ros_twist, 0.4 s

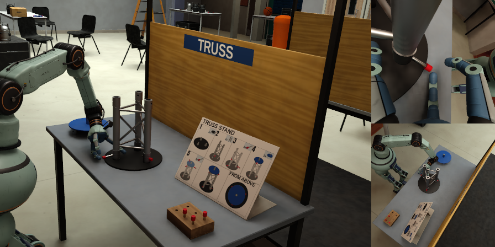R 400 23 751, -35 -74 -57, -92 37 9, 89, tips 0 -107 132, 31 18 147, -13 8 146. Base. Camera -548 -1309 1484, 70 63 -33, 68 -73 6

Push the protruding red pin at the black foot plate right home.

twist: {linear: {x: 0.000, y: -0.002, z: -0.003}, angular: {x: 0.00, y: -0.03, z: -0.02}}
gripper: {position: 0.088}
thumb: {thumb_x: 0.000, thumb_y: 0.005, thumb_z: 0.005}
index: {index_x: 0.000, index_y: 0.000, index_z: 0.000}
middle: {middle_x: 0.004, middle_y: -0.002, middle_z: 0.001}
cmd_vel: {linear: {x: 0.000, y: 0.000}, angular: {z: 0.000}}
